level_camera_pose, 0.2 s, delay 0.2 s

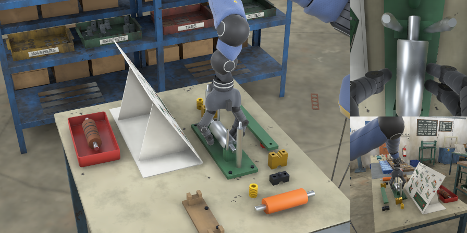R 117 986 1423, -1 100 -1, 94 1 33, 56, tips 0 -40 176, 15 38 178, -15 39 178. Base. Camera 1034, -2 54 84, 100 3 0
R529746606499600499594501533056t500500500i500500500m500500500 B500500500

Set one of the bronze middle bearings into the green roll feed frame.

R530733606499600499594501533065t500495500i500505500m500504500
